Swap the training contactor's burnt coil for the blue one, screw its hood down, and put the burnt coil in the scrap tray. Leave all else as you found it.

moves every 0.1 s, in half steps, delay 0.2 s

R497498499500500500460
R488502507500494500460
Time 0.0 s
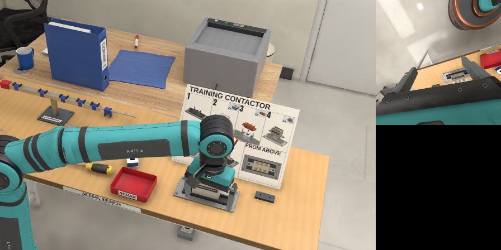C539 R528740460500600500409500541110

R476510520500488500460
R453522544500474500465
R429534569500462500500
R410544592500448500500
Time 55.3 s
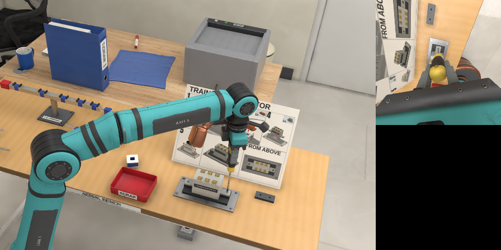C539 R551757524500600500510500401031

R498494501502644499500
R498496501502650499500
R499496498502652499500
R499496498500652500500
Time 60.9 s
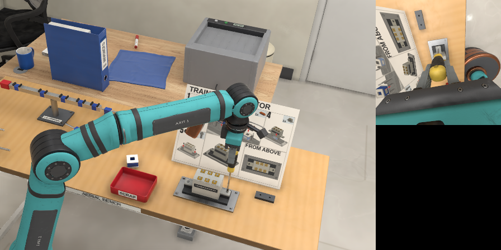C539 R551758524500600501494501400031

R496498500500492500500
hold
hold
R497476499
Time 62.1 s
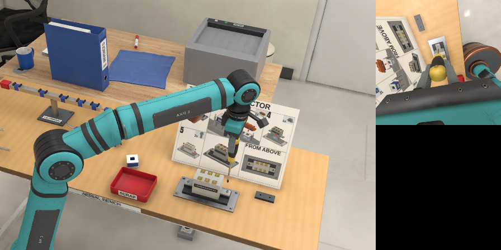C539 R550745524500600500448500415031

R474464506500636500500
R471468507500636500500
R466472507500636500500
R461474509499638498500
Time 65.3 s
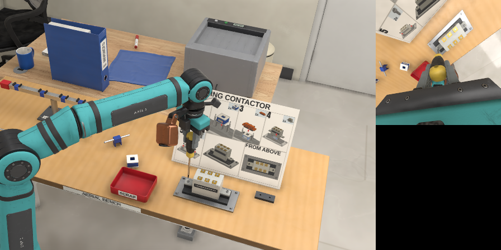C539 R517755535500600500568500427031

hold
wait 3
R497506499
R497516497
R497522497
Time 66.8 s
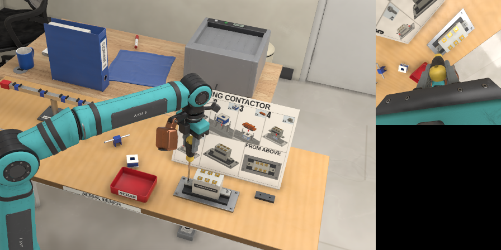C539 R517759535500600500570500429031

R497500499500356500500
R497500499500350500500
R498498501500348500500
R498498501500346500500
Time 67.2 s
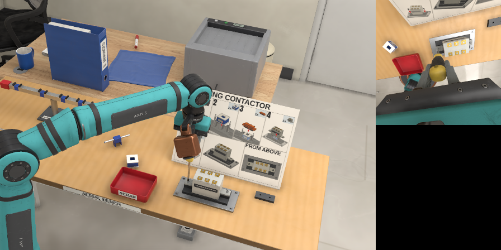C539 R517759535500600500600500492031

R498498501500346500500
R498498501500346500500
R498498501500346500500
R498498501501346502500
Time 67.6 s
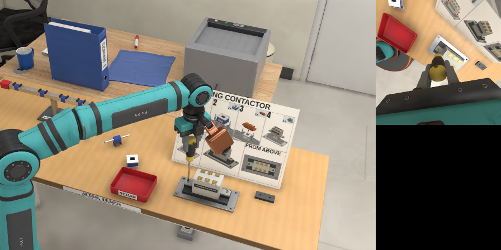C539 R517759535500600499573500568031

R498498501501346502500
R496498500501346502500
R496498500503346501500
R496498500501346502500
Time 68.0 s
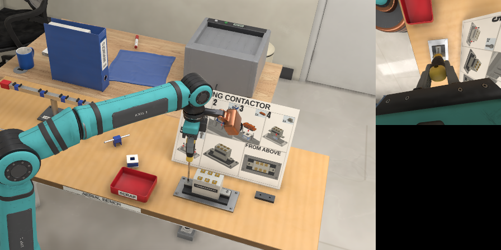C539 R517759535500600499498501600031

R496498500501348502500
R496498501501348502500
R494498500501348502500
R494498500501346502500
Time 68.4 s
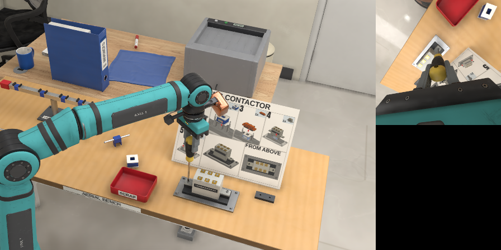C539 R517759535501600500425501566031

R494498500501346502500
R496498500499346503500
R495498498499348503500
R495498498499348503500
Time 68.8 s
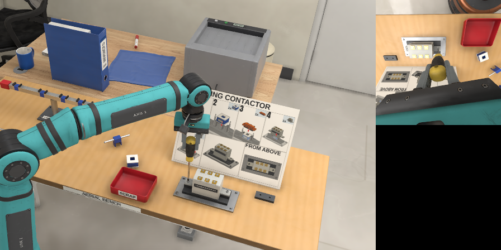C539 R517759535501600500401501489031

R495498498501348502500
R495498498498346501500
R497498497498354501500
R497498497498392501500
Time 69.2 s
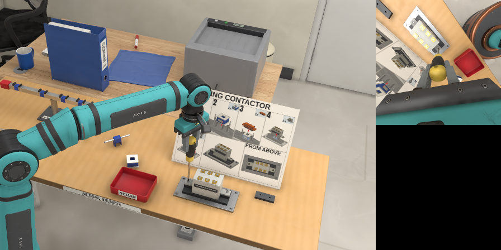C539 R516759535501600500441501419031

hold
hold
hold
hold
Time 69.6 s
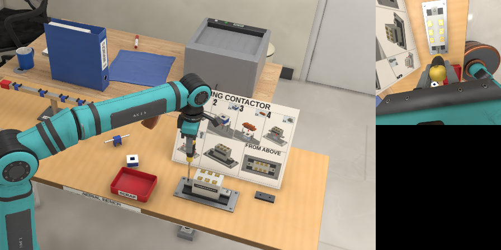C539 R516759535501600500484500401031

hold
R497494499
R497490499500506500500
R497488499500546500500
R497490499500590500500
R498494501500628500500
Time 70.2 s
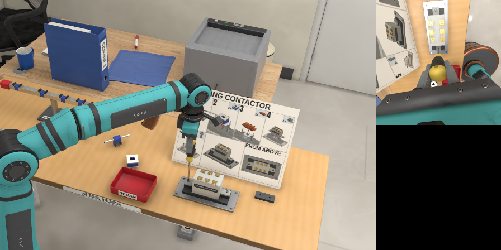C539 R517758535500600500483500401031

R498496501500644500500
R498496501502650499500
R500496500502652499500
R499496498502652499500
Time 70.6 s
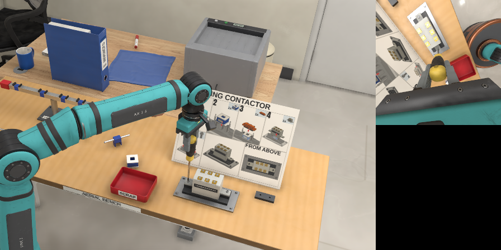C539 R517758535500600499427499432031

R499496498502652499500
R499496498502652499500
R499496498499654498500
R499498498499654498500
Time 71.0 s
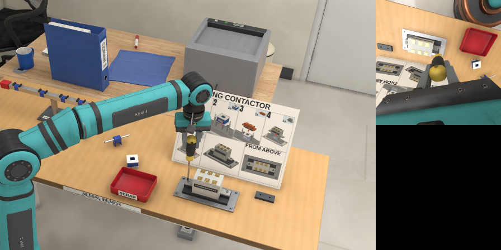C539 R517758535500600500400500508031

R499498498499654498500
R497498497499652498500
R497496497500652500500
R497496497500652500500
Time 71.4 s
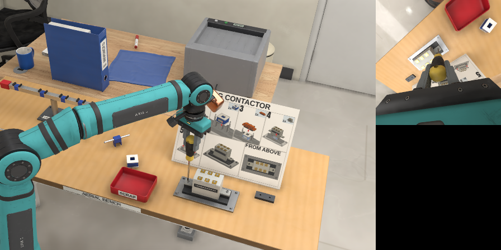C539 R517758535500600500439500579031

R497496497500654500500
R497496497500654500500
R497496497499654498500
R497496497500652500500
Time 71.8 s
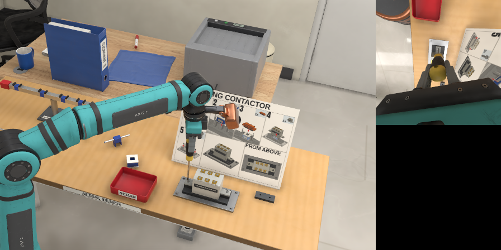C539 R517758535500600500518500598031

R495498498498652501500
R495498498500652500500
R496498500498654501500
R496496500500654500500
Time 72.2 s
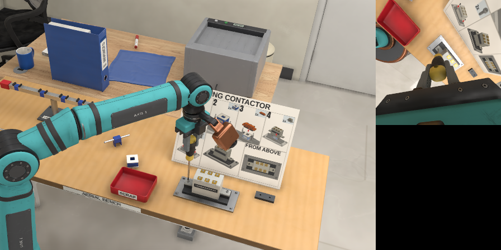C539 R517758535500600501585500553031

R496496500501654502500
R496500500501650502500
R496504500501634502500
R496506500500558500500
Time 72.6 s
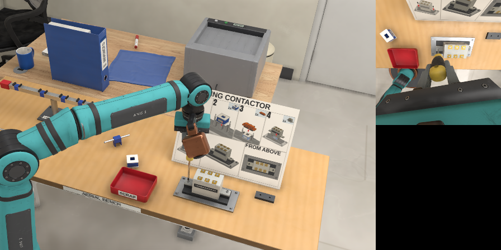C539 R517758535501600500596499473031

R497504499500472500500
R497500499500400500500
R499500498500366500500
R499500498500352500500
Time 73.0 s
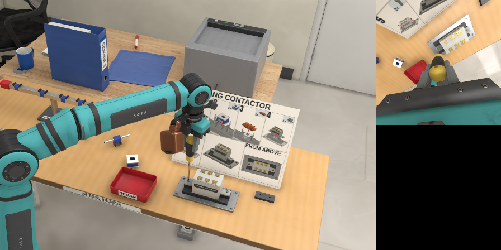C539 R517758535501600500585500448031

R499498498500348500500
R497498499500346500500
R498498501500346500500
R498498501500346500500
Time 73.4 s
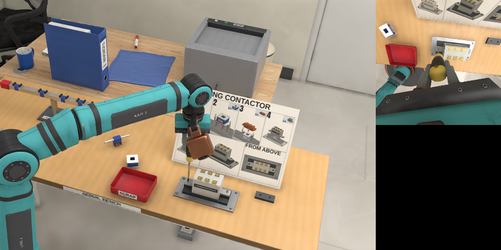C539 R517759535500600500597500523031

R498498501500346500500
R498498501500346500500
R498498501500346500500
R496498500500346500500
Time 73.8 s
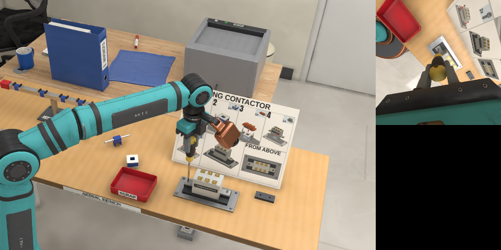C539 R517759535500600500548500587031

R496498500501346502500
R496498500501346502500
R496498500501346502500
R496498500501346502500
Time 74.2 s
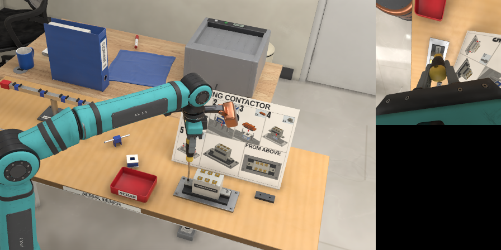C539 R517759535501600500467500595031

R496498500501348502500
R496498500498348501500
R496498500498348501500
R496498500498346501500
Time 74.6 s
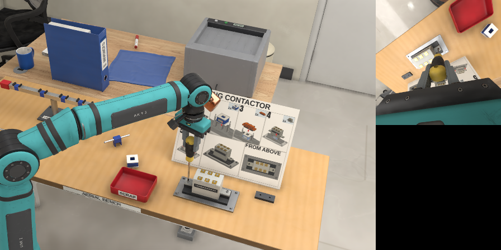C539 R517758535501600500408501539031

R496498500498346501500
R495498498498346501500
R495498498498348501500
R497498497498348501500
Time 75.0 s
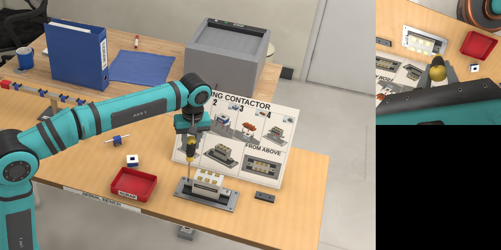C539 R517758535501600500409501458031

R497498497498354501500
R497498499498392501500
hold
hold
